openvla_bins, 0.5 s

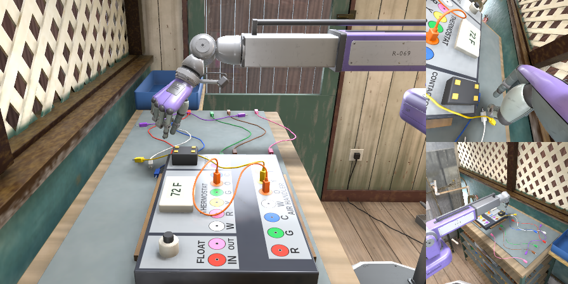R -114 -26 905, -21 83 51, -53 34 -78, 3, tips 15 32 122, 16 63 122, 7 36 87, -9 31 78, -19 32 71. Base. Camera 467, 0 -92 -40

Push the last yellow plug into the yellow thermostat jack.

68 144 168 151 103 158 8 128 128 128 128 128 128 128 128 128 128 128 128 128 128 128 128 128 128
